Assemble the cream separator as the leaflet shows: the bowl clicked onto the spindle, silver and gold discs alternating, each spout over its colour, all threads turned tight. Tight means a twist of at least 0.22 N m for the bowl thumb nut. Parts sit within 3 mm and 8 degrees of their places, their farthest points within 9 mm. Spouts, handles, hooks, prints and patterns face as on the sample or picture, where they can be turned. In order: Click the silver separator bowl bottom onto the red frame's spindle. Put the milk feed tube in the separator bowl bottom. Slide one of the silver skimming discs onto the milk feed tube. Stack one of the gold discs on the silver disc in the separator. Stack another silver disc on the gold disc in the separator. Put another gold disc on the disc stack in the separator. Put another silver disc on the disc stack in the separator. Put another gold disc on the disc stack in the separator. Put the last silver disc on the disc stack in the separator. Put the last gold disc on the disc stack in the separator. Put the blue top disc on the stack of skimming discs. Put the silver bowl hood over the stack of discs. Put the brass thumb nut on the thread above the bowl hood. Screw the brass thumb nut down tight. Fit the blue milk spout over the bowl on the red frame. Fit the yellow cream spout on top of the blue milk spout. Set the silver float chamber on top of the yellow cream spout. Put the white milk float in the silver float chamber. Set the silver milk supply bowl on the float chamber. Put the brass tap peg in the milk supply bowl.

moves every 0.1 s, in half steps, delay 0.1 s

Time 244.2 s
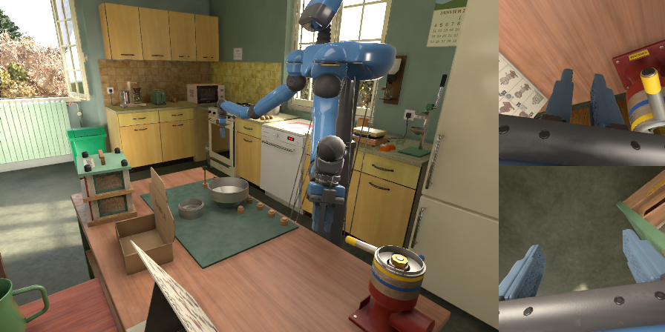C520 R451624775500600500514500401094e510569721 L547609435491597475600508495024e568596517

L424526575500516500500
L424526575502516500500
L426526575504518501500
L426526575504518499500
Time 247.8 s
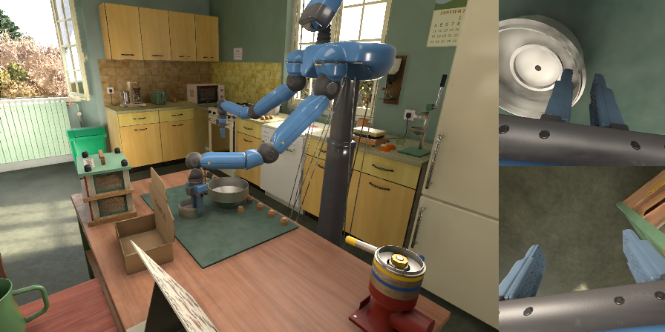C520 R451624775500600500514500401094e510569721 L444654540503600497571496430024e521587554

hold
L500498500500500500476
hold
hold
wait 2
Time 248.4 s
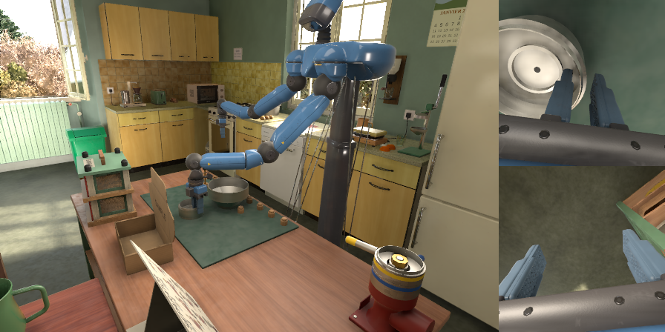C520 R451624775500600500514500401094e510569721 L444654540503600497571496430019e521587554

hold
hold
hold
L511480489
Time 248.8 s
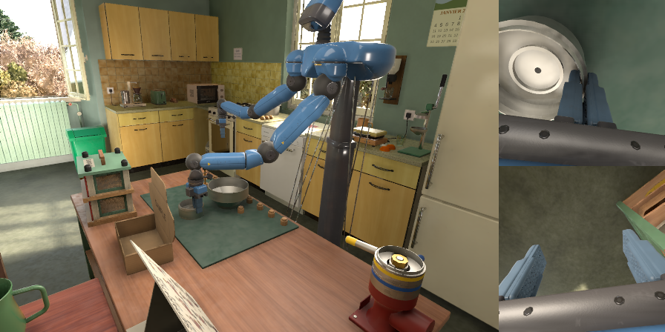C520 R451624775500600500514500401094e510569721 L444654540503600497571496430008e521587554

L527462477
L552458458500496500500
L570460442500494500500
L579464435502494500500
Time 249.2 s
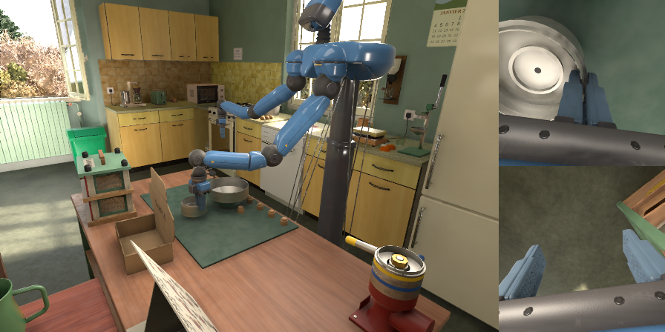C520 R451624775500600500514500401094e510569721 L450648535503600497572496430008e527591552

L581466432500494500500
L579466431500492498500
L579466431500492500500
L579466431495492505500
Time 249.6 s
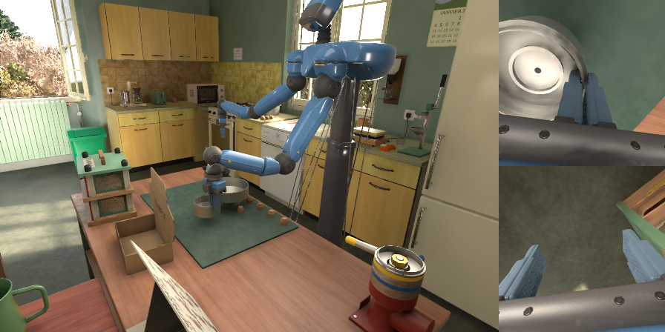C520 R451624775500600500514500401094e510569721 L470639519502600498576497435008e543599547

L577466431493492511500
L578464429490492513500
L578464427490492513500
L576466427489490511500
